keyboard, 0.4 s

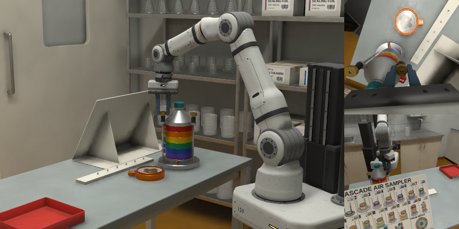R -33 404 1982, -1 100 0, -100 -1 8, 26. Base. Camera 621, 0 20 98, 100 0 0

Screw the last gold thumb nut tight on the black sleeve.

> e51 x10
